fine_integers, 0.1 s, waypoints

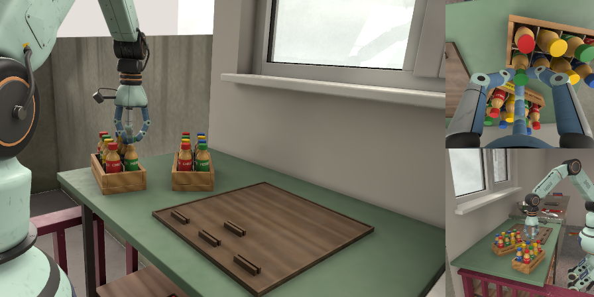R 403 344 153, 0 0 -100, 64 77 0, 19, tips 0 -16 146, 17 10 146, -15 9 146. Base. Camera -105 -475 382, 71 65 -26, 68 -73 6
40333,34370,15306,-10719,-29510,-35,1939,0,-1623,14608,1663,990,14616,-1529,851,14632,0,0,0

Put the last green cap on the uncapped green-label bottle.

40284,34325,14073,-10586,-29582,27,442,0,-366,13986,74,59,13729,152,-78,13691,34,-3,0
